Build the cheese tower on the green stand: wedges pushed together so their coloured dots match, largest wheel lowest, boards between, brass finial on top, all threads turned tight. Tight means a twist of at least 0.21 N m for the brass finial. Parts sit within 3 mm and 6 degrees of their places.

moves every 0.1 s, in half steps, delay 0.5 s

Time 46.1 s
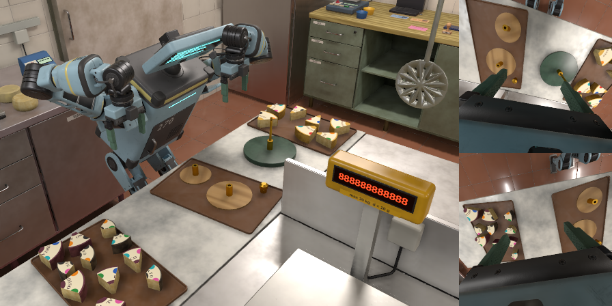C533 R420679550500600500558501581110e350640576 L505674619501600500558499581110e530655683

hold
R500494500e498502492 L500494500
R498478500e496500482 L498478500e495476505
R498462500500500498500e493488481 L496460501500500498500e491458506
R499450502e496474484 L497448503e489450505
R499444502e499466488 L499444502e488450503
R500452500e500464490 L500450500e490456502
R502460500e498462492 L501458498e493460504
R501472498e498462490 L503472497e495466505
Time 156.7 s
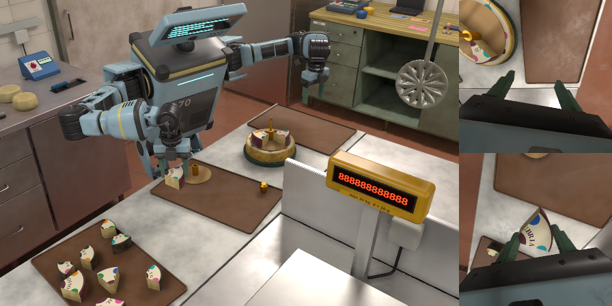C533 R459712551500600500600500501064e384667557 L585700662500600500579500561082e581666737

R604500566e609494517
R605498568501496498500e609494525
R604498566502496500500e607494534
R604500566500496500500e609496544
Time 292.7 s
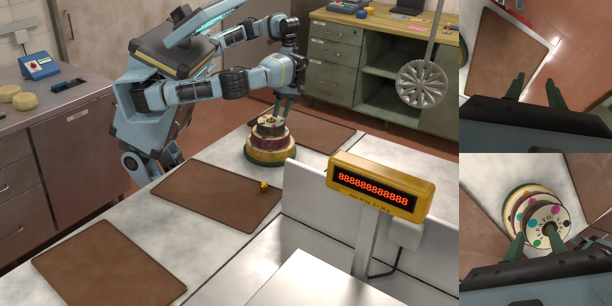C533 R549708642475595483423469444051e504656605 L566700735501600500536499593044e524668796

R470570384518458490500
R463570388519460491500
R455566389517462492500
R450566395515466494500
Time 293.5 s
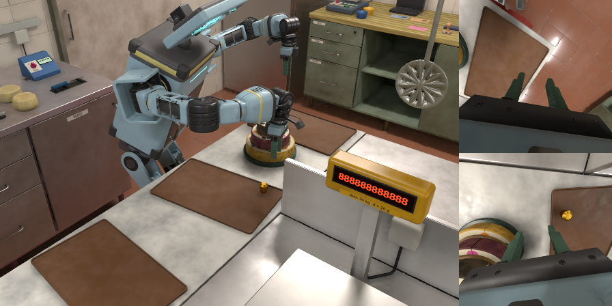C533 R539726589499600496469496405051e475664553 L566699735501600500536499593044e524668796

R496504493
hold
R500500500
hold
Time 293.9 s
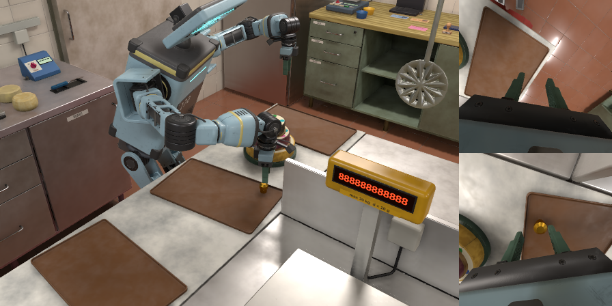C533 R530736574500600501482501402051e461670543 L566700735501600500536499593044e524668796

hold
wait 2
R500514502
R500528502
R499536502
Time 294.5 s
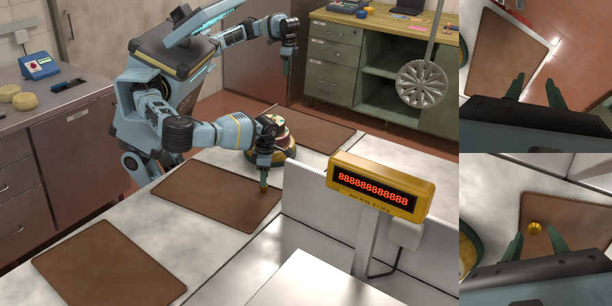C533 R530737573500600500482500402051e460670543 L566700735501600500536499593044e524668796

R500534500
R500524500
R500510500500500500471
hold
hold
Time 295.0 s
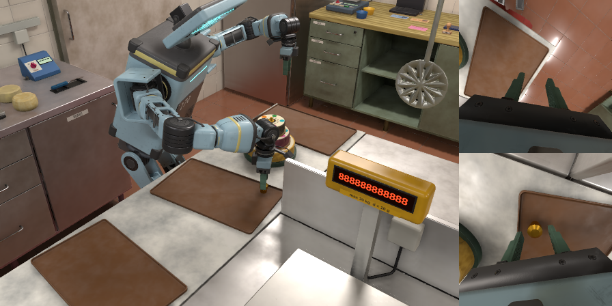C533 R530741573500600500482500402051e461672543 L566700735501600500536499593044e524668796

hold
hold
R500492500
R501480504
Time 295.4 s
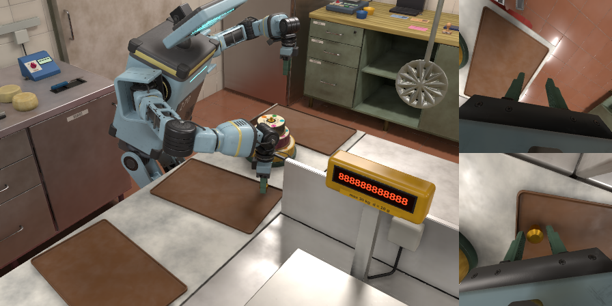C533 R530745573500600500482500402031e461674543 L566699735501600500536499593044e524668796

R504450516500494500500
R506424534500488500500e512464507
R511404563500480500500e525452517
R513398587500472500500e539452528
R515392599500466500500e548448538
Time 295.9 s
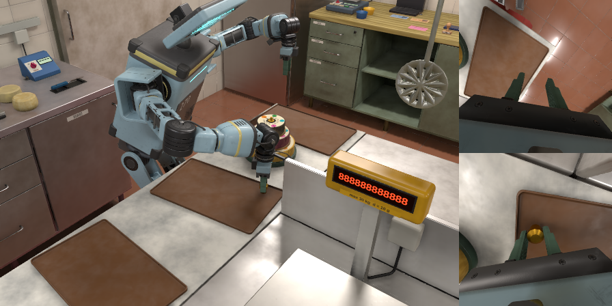C533 R530744573500600500482500402031e461673543 L566700735501600500536499593044e524668796

R516394603500464502500e552450545
R516394603500466500500e557446556
R516404603500466500500e554448561
R516424603500466500500e552458564
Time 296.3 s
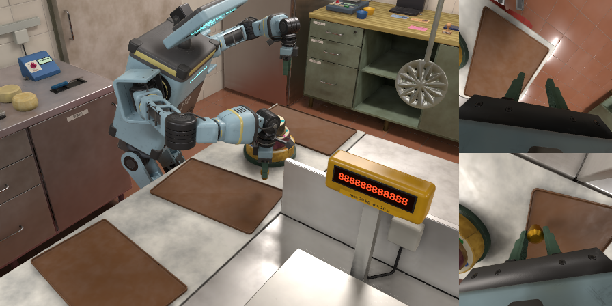C533 R531727583500600500493501400031e466664547 L566699735501600500536499593044e524668796

R516450603502466500500e551468566
R516488603500468502500
R517510599500472500500
R512530584500480500500
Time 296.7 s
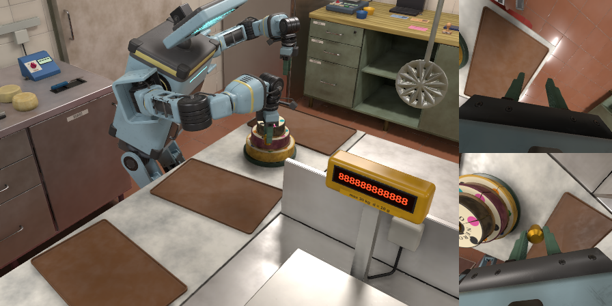C533 R535704605500600500520500402031e478653558 L566700735501600500536499593044e524668796

R509526566501488498500
R505518540502494500500e517504527
R503510520
hold
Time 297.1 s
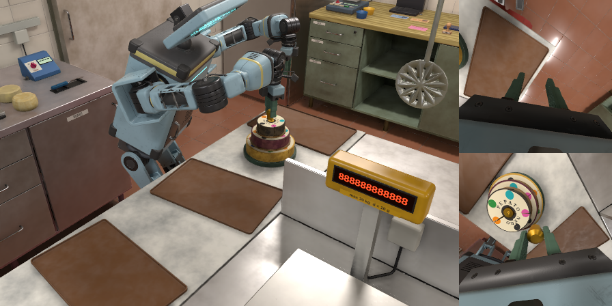C533 R539696627499600500543500410031e489649573 L566699735501600500536499593044e525668796

R500502502
hold
hold
hold
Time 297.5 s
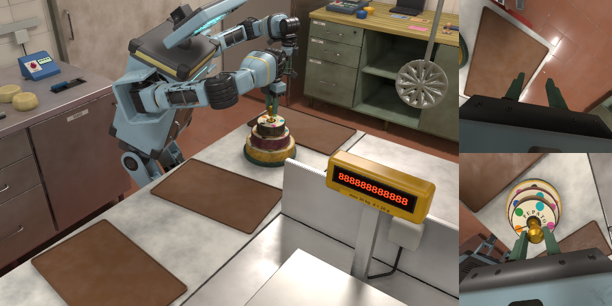C533 R540701640499600500551501414031e494651580 L566699735501600500536499593044e524668796

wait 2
R500504500
R500508500
R500510498
R500508498
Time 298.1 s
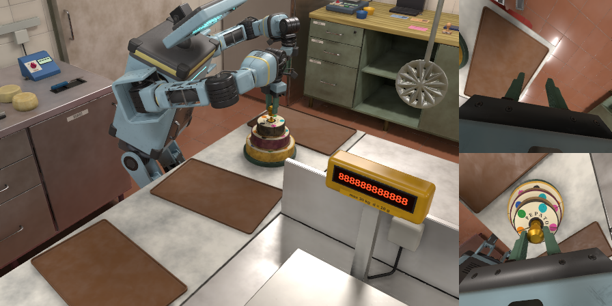C533 R541701640499600501551501414031e494651580 L566700735501600500536499593044e524668796

R500508500
R500510500
R500510500
R500508500
R500506500
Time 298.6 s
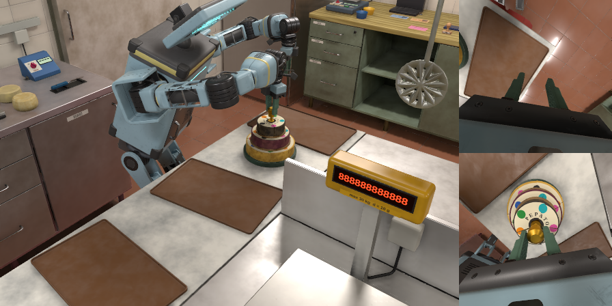C533 R541703640499600501551501414031e494652580 L566700735501600500536499593044e524668796

R500504500
hold
hold
R500500500500524500500
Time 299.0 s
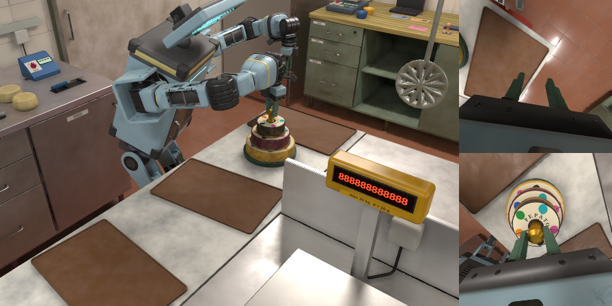C533 R541705640499600500551501414031e494653579 L566700735501600500536499593044e524668796

R500500500500552500500e496488499
R500502500500584500500
R500502500500606500500e494480501
R500502500500618500500
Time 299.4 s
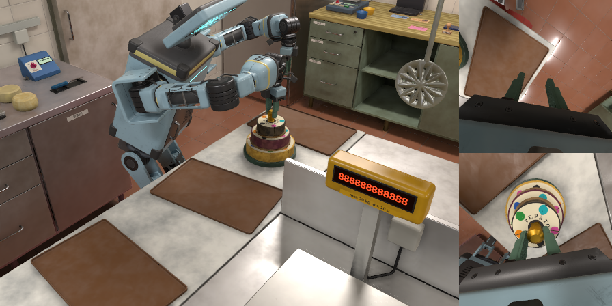C533 R541705640499600501551501414031e494653579 L566700735501600500536499593044e524668796

R500502500500618500500
R500502500500620500500e495478505
R500502500500620500500
R500502500500618500500e496478507
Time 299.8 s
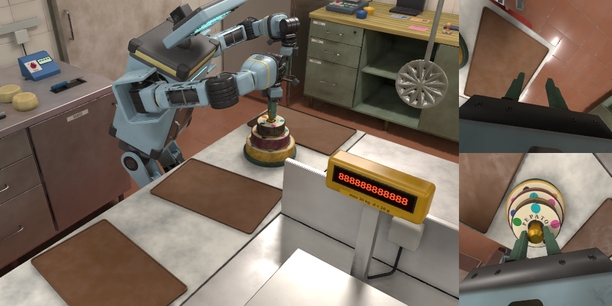C533 R541706640500600501495501400031e494650580 L566700735501600500536499593044e524668796

R500502500498620500500
R500502500500620500500e492472510
R500502500500620500500
R500502500498618500500e493474512
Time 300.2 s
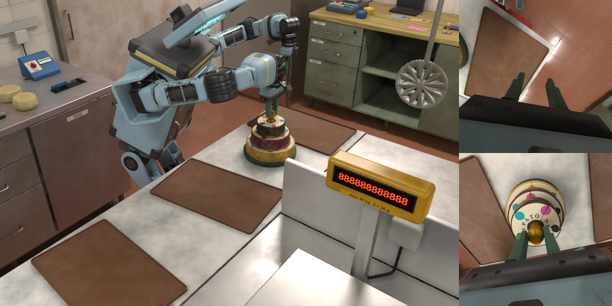C533 R541706640500600501419500441031e493646581 L566699735501600500536499593044e524668796

R500502500500620500500
R500502500500620500500e492468518
R500502500500620500500
R500502500500620500500e490470517
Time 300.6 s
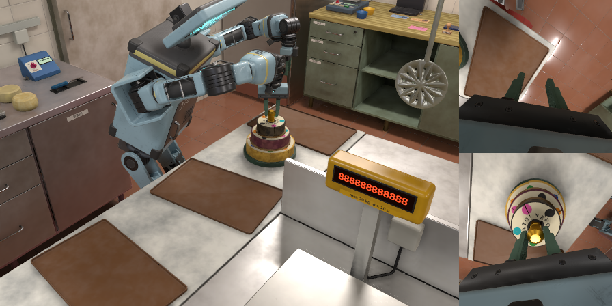C533 R541706640500600501403500526031e491641582 L566700735501600501536499593044e525668796

R500502500500620502500
R500502500500620500500e489468523
R500502500500618500500
R500502500500620500500e489466529
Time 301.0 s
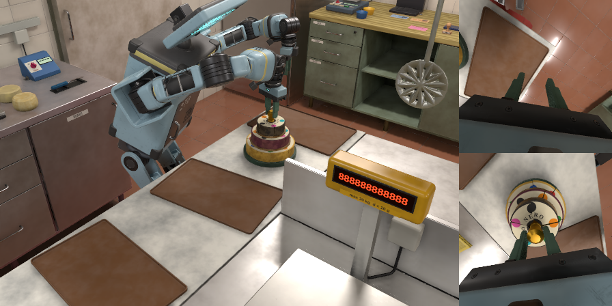C533 R541706640500600501450499586031e490636585 L566699735501600500536499593044e524668796

R500502500500618500500
R500502500500610500500e497494505
R500502500500596500500e508522482
R500502500500568500500
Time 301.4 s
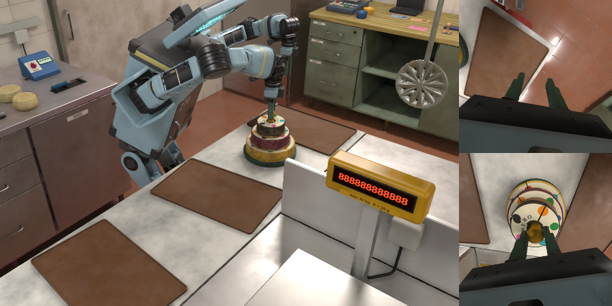C533 R541706641500600501546500589031e487628590 L566699735501600500536499593044e524668796

R500502500500536500510
R500502500500516500500
hold
hold
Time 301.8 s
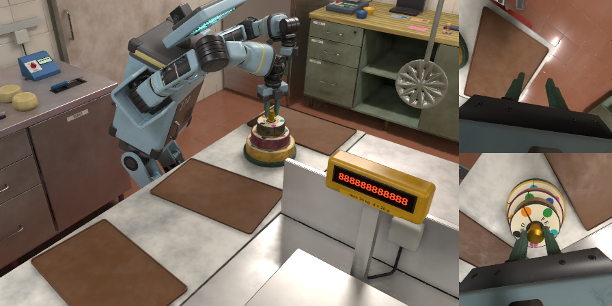C533 R541706641500600501596500528031e487626592 L566700735501600500536499593044e525668796

R500500500500494500500
R500500500500474500500
R500500500500450500500
R500500500500418500500
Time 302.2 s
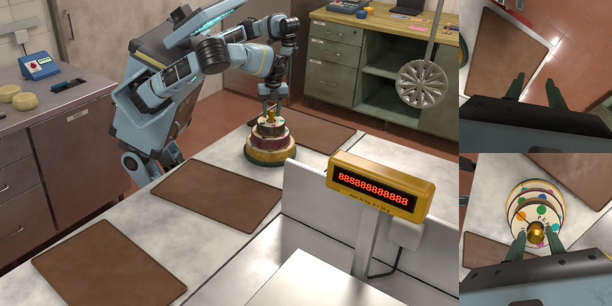C533 R541706641499600501599500510041e487627592 L566699735501600500536499593044e525668796

R500500500500392500500e511530477
R500500500500384500500
R500498500500382500500e510530481
R500502500500380502500
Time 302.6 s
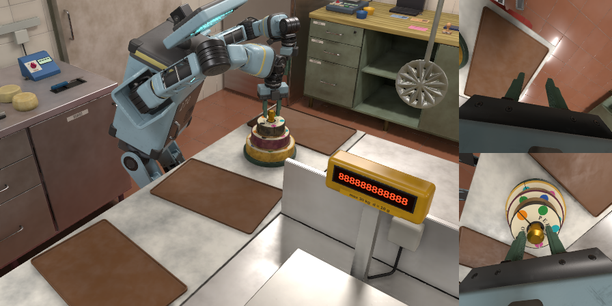C533 R541706641500600500596500529041e487628590 L566699735501600500536499593044e525668796

R500500500500380500500e508530484
R500500500500380500500
R500500500500382500500e506522490
R500500500500382500500
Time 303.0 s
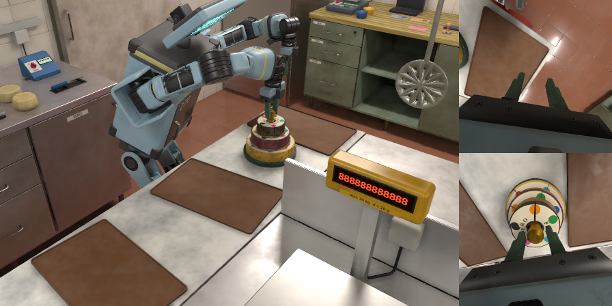C533 R540706641500600501542500591041e490635585 L566700735501600500536499593044e524668796

R500500500500380500500e506522492
R500500500500380500500
R500500500500382500500e507522496
R500504500500380500500
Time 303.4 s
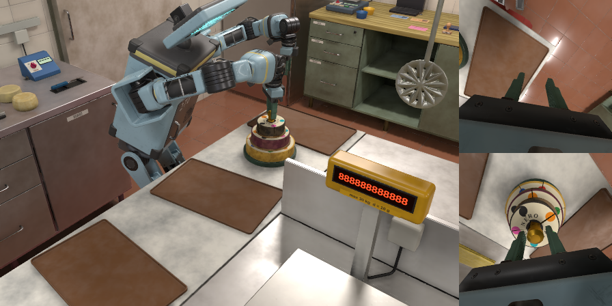C533 R541706640500600501456499590041e491642582 L566700735501600500536499593044e524668796

R500500500500380500500e505518497
R500500500500380500500
R500500500500380500500
R500500500500380500500e503516497
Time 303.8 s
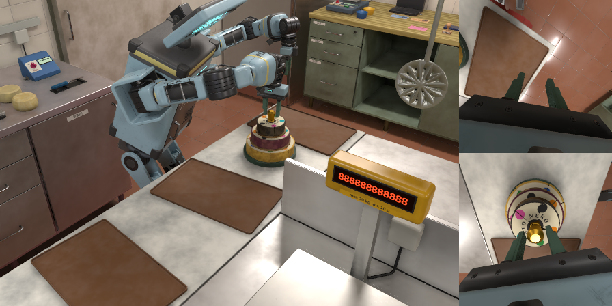C533 R541706640500600501403499522041e493647581 L566700735501600500536499593044e524668796

R500500500500380500500
R500500500500380498500
R500502500500382500500e503518497
R500500500500390500500
